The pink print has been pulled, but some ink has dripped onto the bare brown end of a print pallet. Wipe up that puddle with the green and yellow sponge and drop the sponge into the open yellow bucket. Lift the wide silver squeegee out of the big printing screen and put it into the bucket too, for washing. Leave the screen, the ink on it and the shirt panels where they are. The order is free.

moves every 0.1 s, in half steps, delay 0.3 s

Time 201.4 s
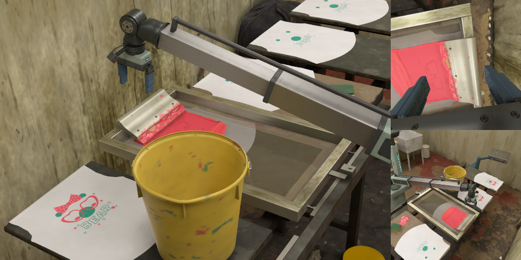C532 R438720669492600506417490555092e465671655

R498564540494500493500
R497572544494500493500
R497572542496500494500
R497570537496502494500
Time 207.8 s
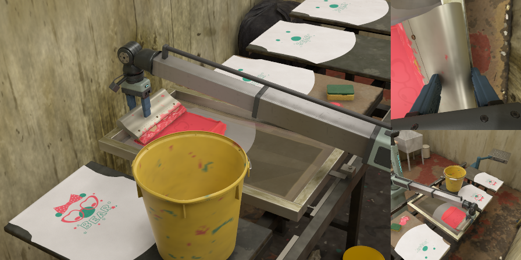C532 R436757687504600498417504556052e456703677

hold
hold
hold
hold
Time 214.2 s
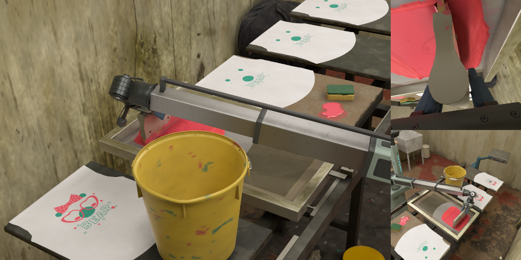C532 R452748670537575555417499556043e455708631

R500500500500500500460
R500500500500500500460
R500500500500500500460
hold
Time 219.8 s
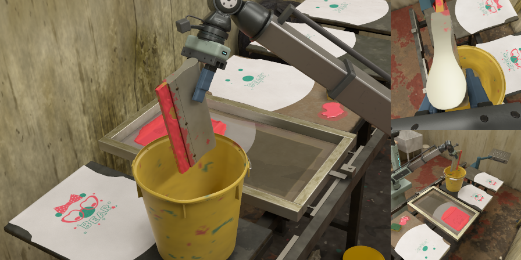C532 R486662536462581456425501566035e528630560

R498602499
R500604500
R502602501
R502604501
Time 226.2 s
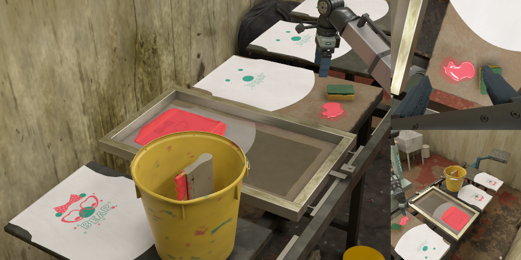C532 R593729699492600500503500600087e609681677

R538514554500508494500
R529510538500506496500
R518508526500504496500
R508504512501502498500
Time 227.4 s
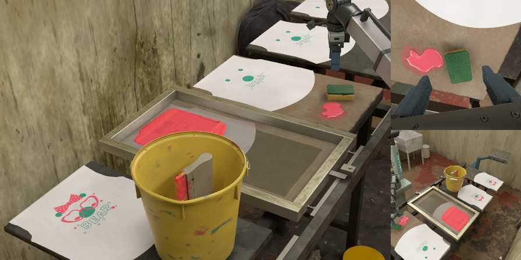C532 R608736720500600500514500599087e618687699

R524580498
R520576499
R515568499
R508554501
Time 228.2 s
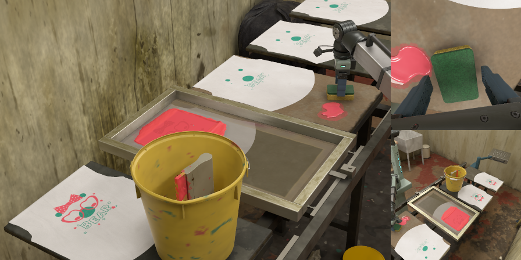C532 R615763720500600500514500599084e625710698

hold
R500500500500500500465
hold
hold
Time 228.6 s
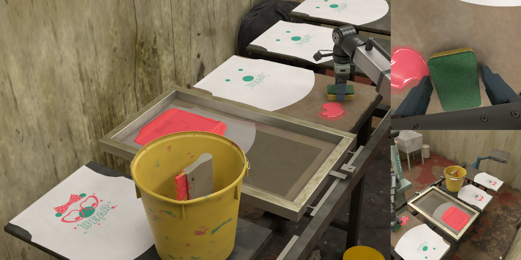C532 R615766720500600500514500599084e625714698

hold
hold
hold
hold
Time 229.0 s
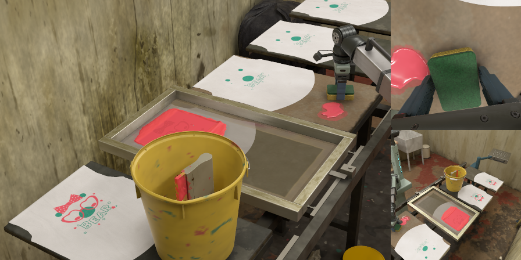C532 R615766720500600500514500599066e625714698

hold
hold
hold
hold
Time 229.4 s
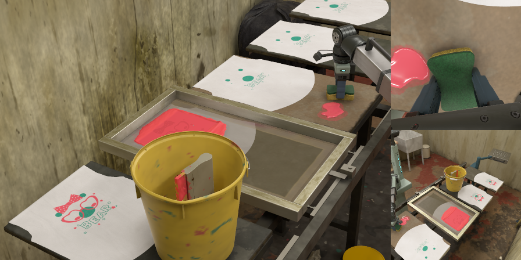C532 R615766720500600500514500599051e625714698

R500496500
R501490498
R496482492500506500500
R493480485500512500500
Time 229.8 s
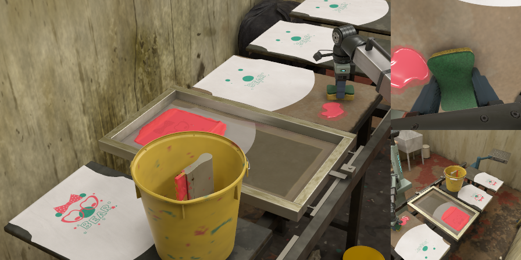C532 R615766720500600500514500599051e625713698

R487482472500522500500
R481488459500530500500
R476496449500538500500
R475502446500542500500
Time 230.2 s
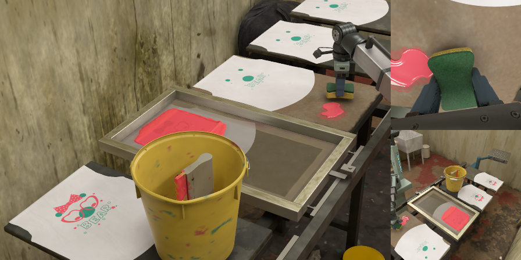C532 R614762717500600500523500597051e624710695

R479510452500536500500
R482516461500528500500
R489522477500518500500
R492524486500510500500
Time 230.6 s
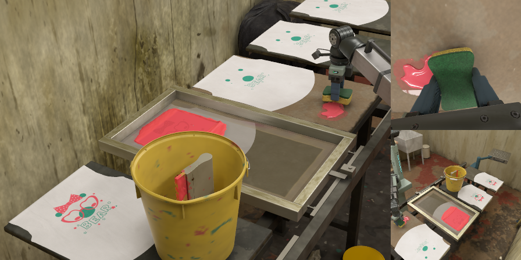C532 R609762707500600500546500589051e621710687

R498518495
R500512500
R500508500
R500504500
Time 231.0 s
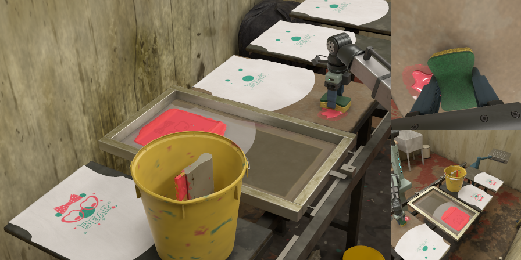C532 R607766703500600500556500583051e619714681

R500494500
R499482497
R497476484
R494478470
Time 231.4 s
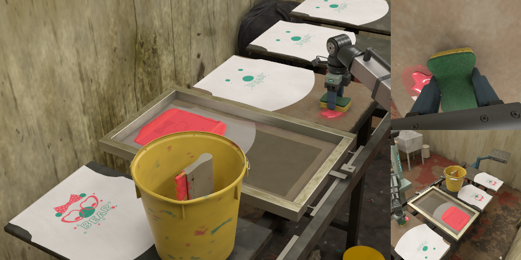C532 R607766703500600500556500583051e619715681

R491490456
R488500451
R489512460
R494520475
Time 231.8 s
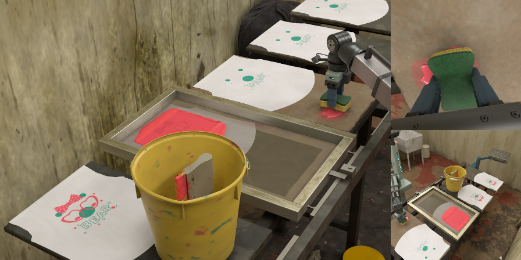C532 R607762699500600500556500583051e618711678

R498524489
R500520496
R500512500
hold
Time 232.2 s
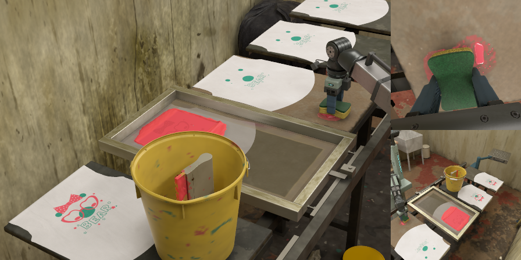C532 R605765691500600500556500583051e617713671

R500494500
R496482499
R484476496
R470478495
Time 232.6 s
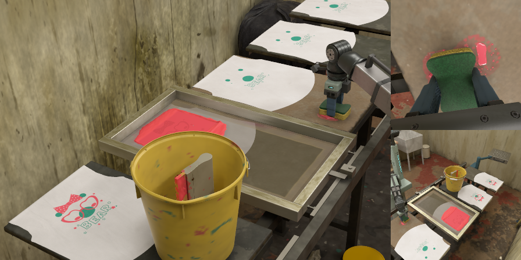C532 R605767691500600500556500583051e617715670

R456488492
R452500491
R462512492
R478520496
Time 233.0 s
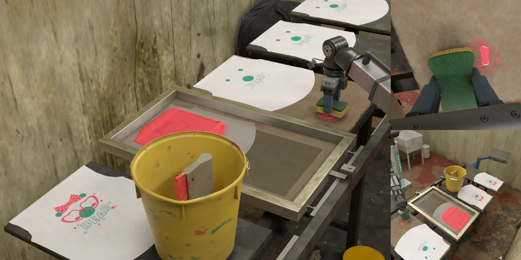C532 R599762690500600500556500583051e612711669

R490524498
R496522499
R503512503
R508506512
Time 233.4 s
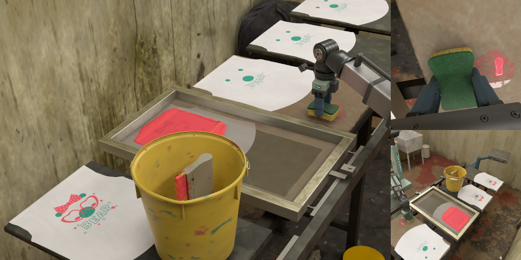C532 R594765689500600500556500583051e607713669

R517504523
R525504537
R532504546
R534504551
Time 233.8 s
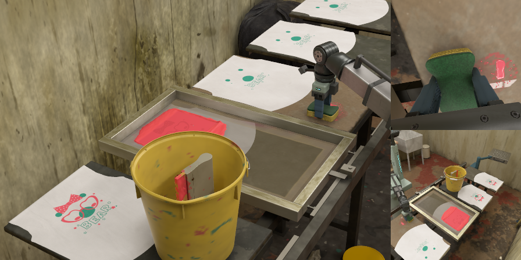C532 R594767690500600500556500583051e608715669

R538504554
R536504554
R533504550
R528504545
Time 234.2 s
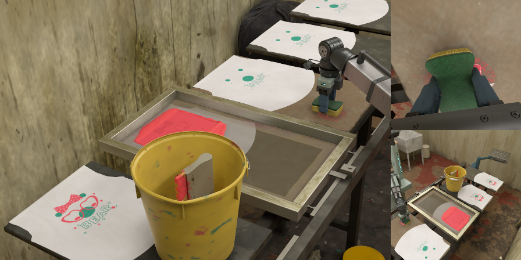C532 R600767699500600500556501583051e612715677

R522504532
R516502521
R508492512
R508482507
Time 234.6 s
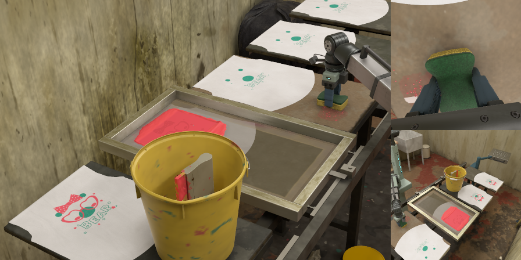C532 R606767708500600499556501583051e617715686

R523478508
R541484511
R545498512
R537512509
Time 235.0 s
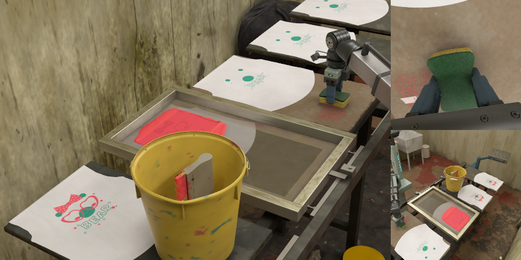C532 R608765710500600500556500583051e619713688

R521520506
R508522501
R500514500
hold
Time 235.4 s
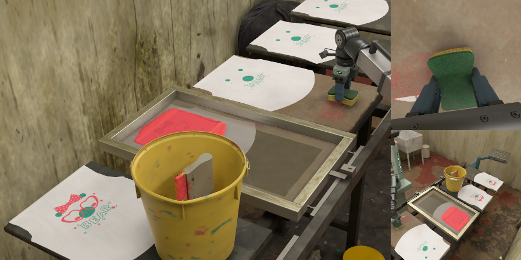C532 R617765712500600500556500583051e627714690

hold
hold
hold
hold
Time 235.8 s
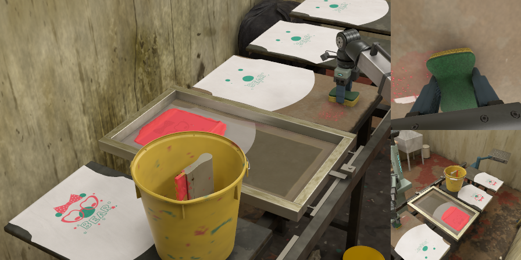C532 R617767712500600500556500583051e627715690

hold
R498506493
R499504487
R499504474
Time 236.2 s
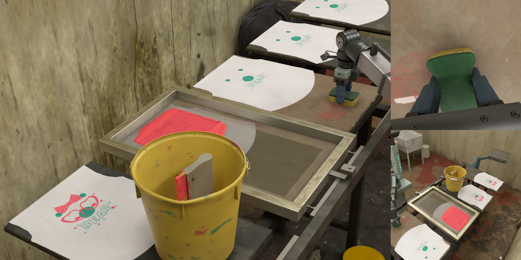C532 R617767712500600500556500583051e627715690

R497504461
R495504449
R490504445
R484504445
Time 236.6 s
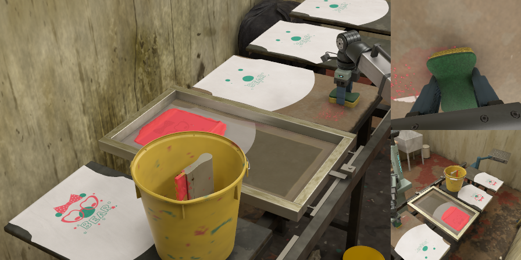C532 R617767709500600501556499583051e627715687

R478504445
R471504447
R468504448
R467504450
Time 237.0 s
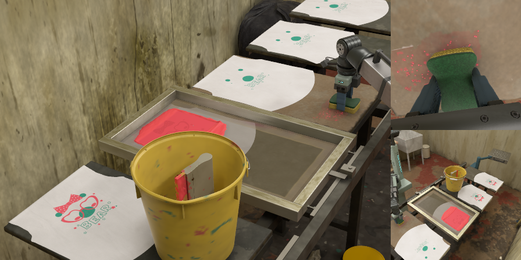C532 R614767697500600501556499583051e625715675

R469504452
R470504455
R472504460
R481504472
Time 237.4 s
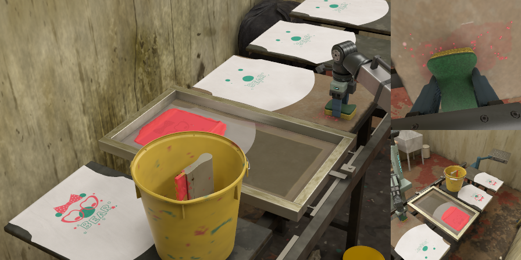C532 R608767689501600501556499583051e621715668

R486504480
hold
hold
hold
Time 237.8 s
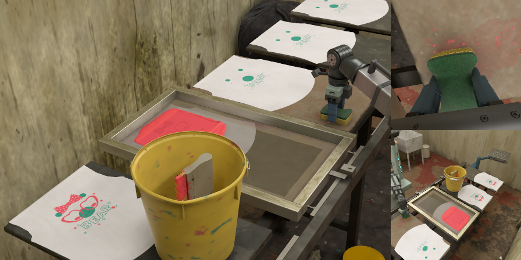C532 R604767682501600501556499583051e616716661

hold
hold
hold
hold
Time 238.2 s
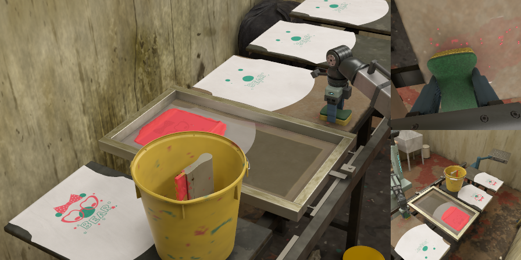C532 R603767682500600501556499583051e616716661

hold
R498496495
R496486494
R495470492
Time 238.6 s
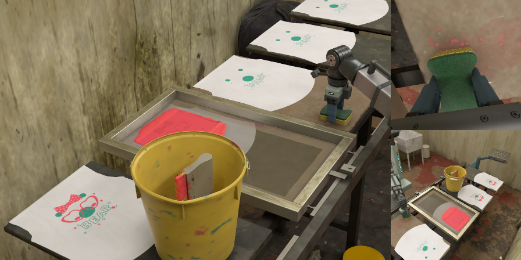C532 R603767682500600501556499583051e616716661

R493454491
R484440481500496500500
R472434471500492500500
R457432454502486501500
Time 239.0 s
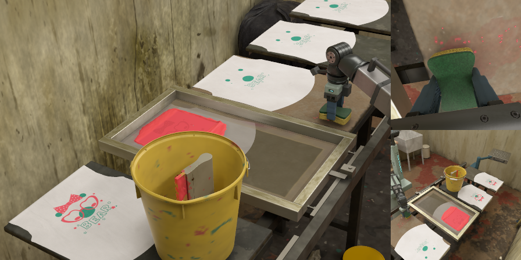C532 R603762680500600500556500583051e616713660

R445436441501482503500
R433440428503476503500
R424444423503472503500
R417446418505470504500
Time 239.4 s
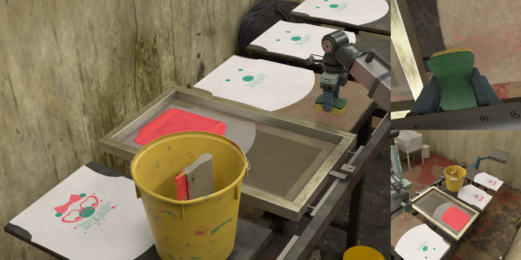C532 R596749673500600501549499587051e611702655

R417448418504470506500
R416446416506470507500
R417448418506470507500
R416448416506470507500
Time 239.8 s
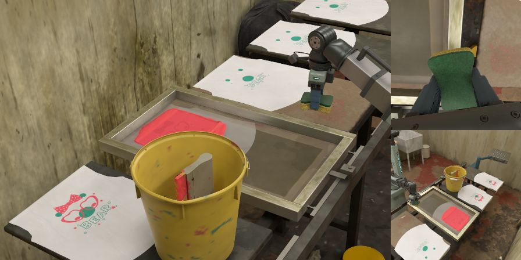C532 R580737657497600504531497595051e599692641

R416448416504468506500
R417448418502470505500
R416446416502470505500
R418448416502472505500
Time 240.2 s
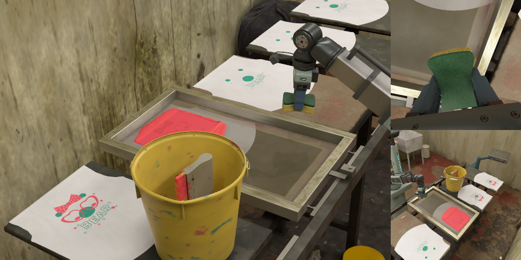C532 R563726639492599508510493599051e587682624

R415446413502470505500
R417448418502472505500
R418448416503472503500
R418448416501474503500
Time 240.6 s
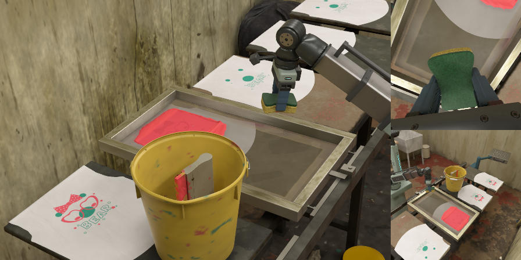C532 R543713619486599508486490599051e570670606

R416446416501474503500
R420448417501474503500
R419448415501474503500
R418450416499476502500
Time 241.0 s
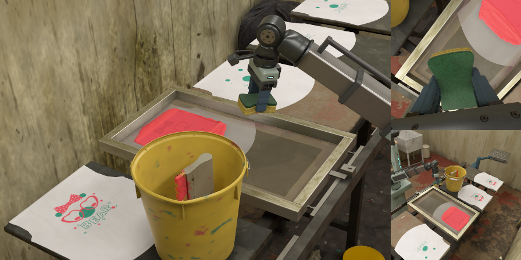C532 R528704604483598507470488595051e559662595

R417454414500476500500
R415464411500476500500
R416472409501476498500
R415486411500476496500
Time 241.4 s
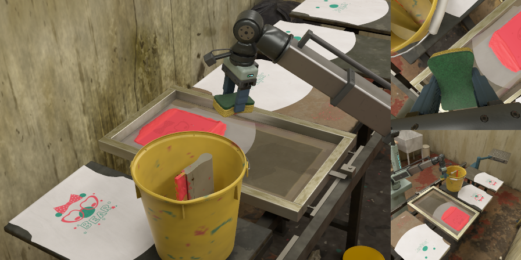C532 R511693586481598505453487587051e544652581

R412498408500476496500
R417512414500478496500
R420520415500480496500
R433520428500482496500
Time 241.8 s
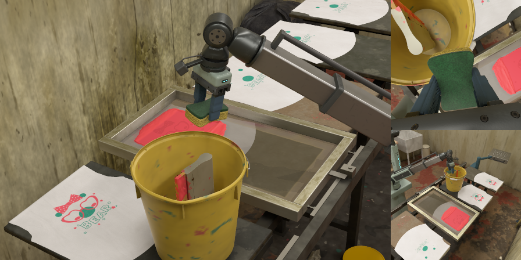C532 R493688567483599502438488578051e526645566

R445520441501486498500
R463514461500490500500
R476510474
R489504490
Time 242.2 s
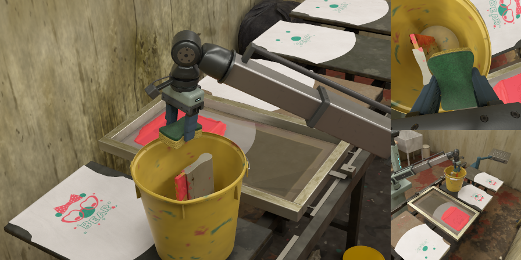C532 R476692550486599500427490567051e506648550

hold
R500500500
hold
R500502500500498500500
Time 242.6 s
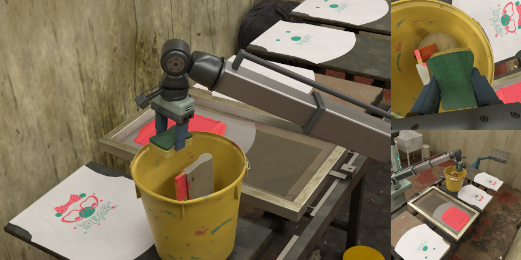C532 R473694546486599500425490566051e503649547

R500508500
R500516500
R500532500
R500544500
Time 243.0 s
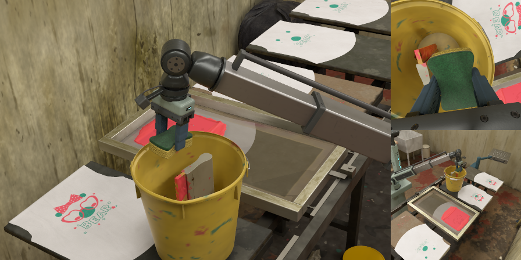C532 R473694546486599500425490565051e503649547

R500552500
R502550501
R500538500
R500524500500500500521
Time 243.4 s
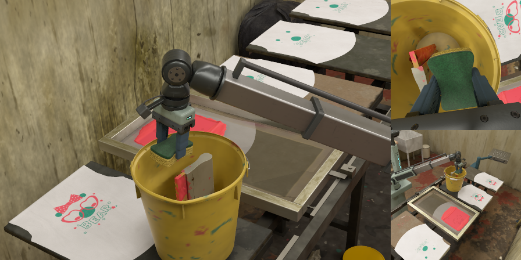C532 R473701546486599500425490565051e503654547

hold
R500504500
hold
hold
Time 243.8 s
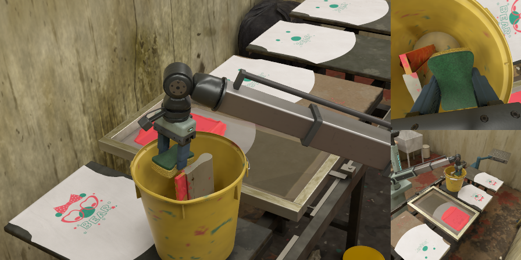C532 R473709546486599500425490565051e503662547

hold
R500498500
R499490497
R496478494
